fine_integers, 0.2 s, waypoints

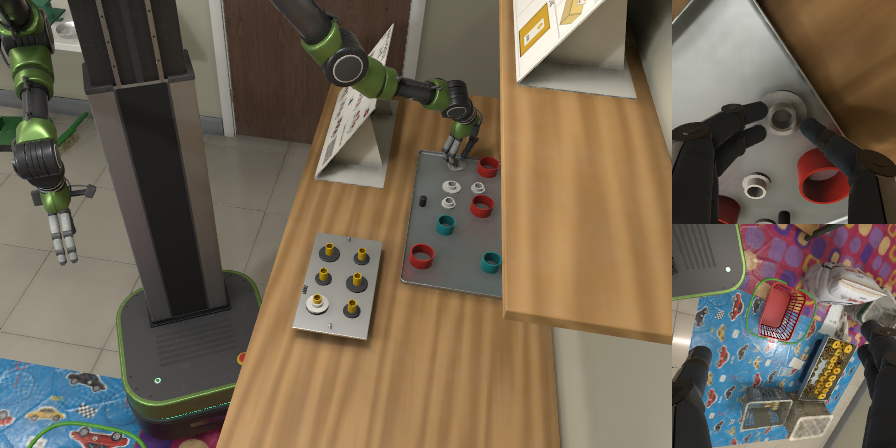R 173 -220 934, 34 0 -94, 94 0 34, 126, tips 0 -75 146, 12 74 147, -12 74 147. L 59 809 855, 0 0 -100, -35 94 0, 29, tips 0 23 145, 12 -22 146, -12 -23 146. Base. Camera 1271 18 2012, -66 23 -72, 31 95 3
17318,-21975,93362,20301,20307,3580,12610,0,-7486,14558,1152,7369,14672,-1151,7369,14672,5874,80900,85531,5547,-30913,76,2850,0,2309,14514,1152,-2239,14622,-1151,-2263,14627,0,0,0

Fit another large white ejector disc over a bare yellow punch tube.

17318,-21989,93364,20298,20304,3577,12610,0,-7483,14560,1151,7360,14675,-1152,7360,14675,5894,80906,84416,5539,-30913,74,2262,0,1959,14514,1151,-1889,14622,-1152,-1913,14627,9,21,1
